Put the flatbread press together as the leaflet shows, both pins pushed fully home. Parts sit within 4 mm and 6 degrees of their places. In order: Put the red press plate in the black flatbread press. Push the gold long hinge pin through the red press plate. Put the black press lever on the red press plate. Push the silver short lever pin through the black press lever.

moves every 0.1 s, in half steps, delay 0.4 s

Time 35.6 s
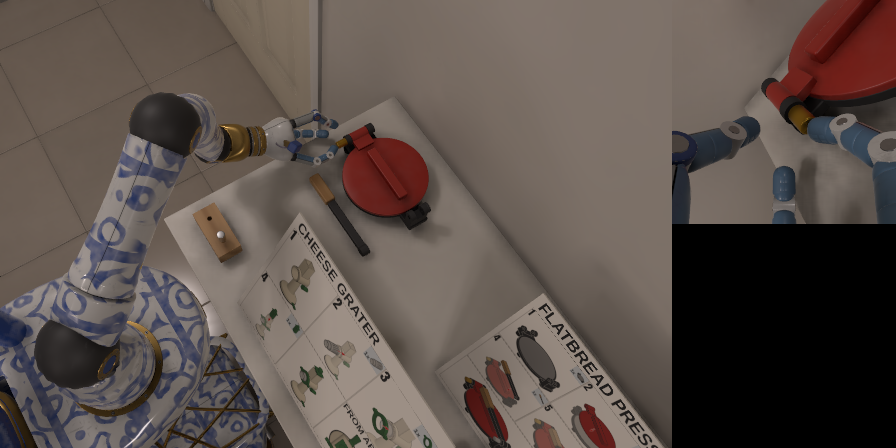C568 R506774412590532528480590462040t500472647i524514646m475514647e448681358

R507470470550526543500
R507478470554532549500
R509484471554536551500
R510488473552538551500
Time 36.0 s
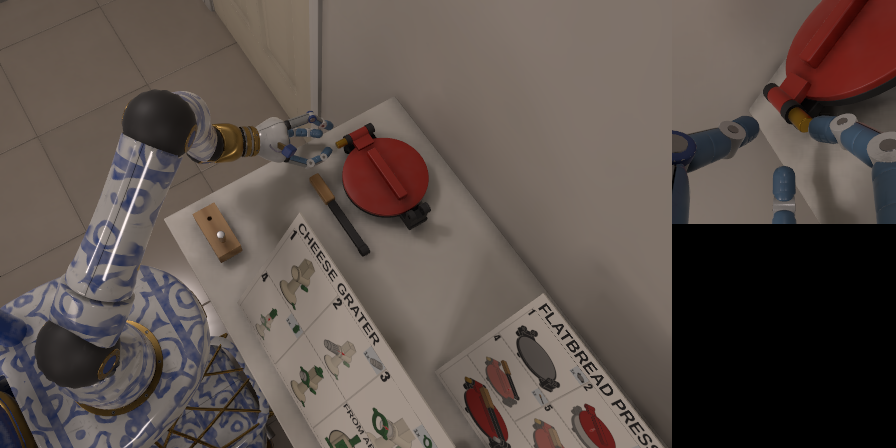C568 R503769408589536528472592472042t500471647i525515647m475514647e449674354

R510490473550542551500
R509492471546546548500
R511494471544548548500
R510494473540552548500
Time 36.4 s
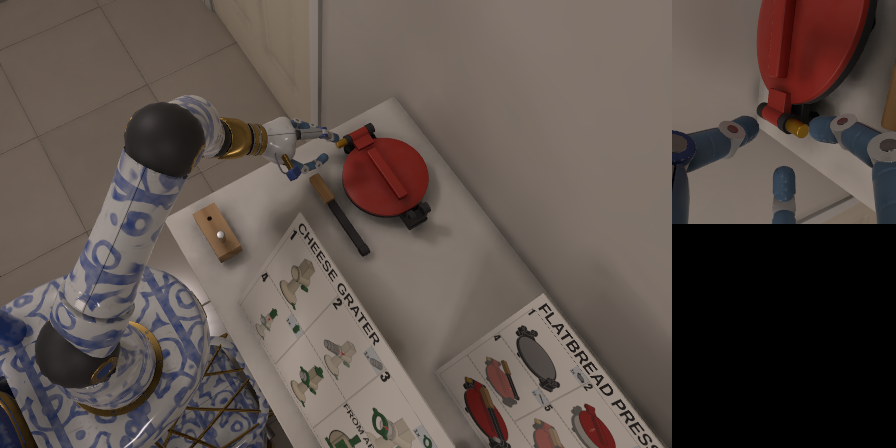C568 R504764401580554527441579518042t500471647i525515647m475514647e455662341

R513496471536556547500
R513498471532558547500e522492456
R513500471528560545500e528498458
R513500471524564542500e529504464
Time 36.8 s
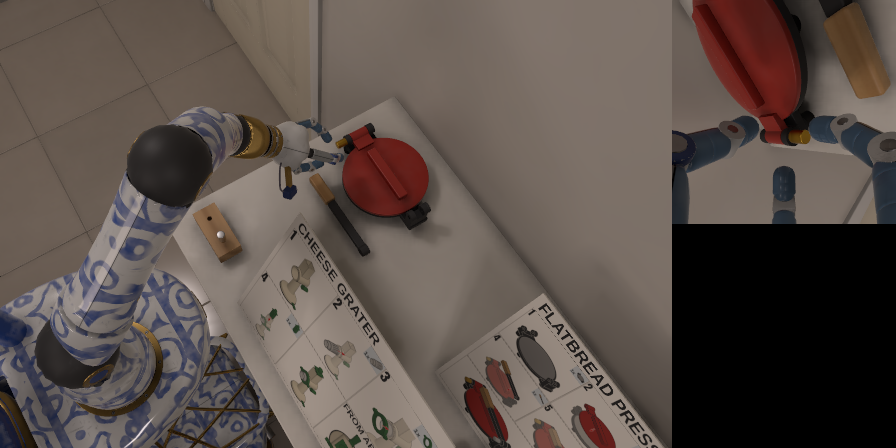C568 R506763395566571526433539563042t500471647i525515647m475514647e459655329

R512504473520566542500
R512506473516568542500
R513508471513570539500
R513510471509572535500
